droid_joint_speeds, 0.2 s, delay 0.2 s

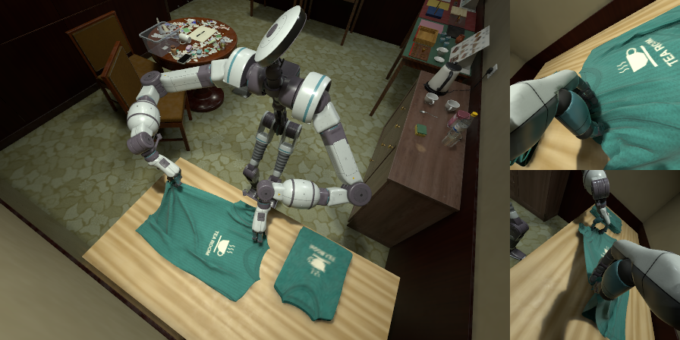R joints 80 64 -61 108 104 -69 -55, 620 -252 980, 6 -1 -100, 0 100 -1, 0, tips 12 52 150, 28 66 153, 5 74 155. L joints 53 51 -57 126 14 -94 86, 581 217 822, 2 2 -100, -90 -44 -3, 46, tips 20 -25 153, 30 -92 154, 6 -91 154. Torso joints 487. Base. Camera 985 370 2012, -51 -24 -83, -49 87 5

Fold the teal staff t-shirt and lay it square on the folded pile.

[0.00, 0.01, 0.00, 0.01, 0.00, 0.00, 0.00, 1.00, 0.000, 0.000, 0.000, 0.000, 0.000, 0.000, 0.000, 0.000, 0.000, 0.00, 0.00, 0.00, 0.01, -0.01, -0.01, 0.00, 0.86, 0.004, -0.040, -0.009, 0.000, 0.026, -0.004, 0.000, 0.017, -0.002, 0.000, 0.000, 0.000, 0.00]
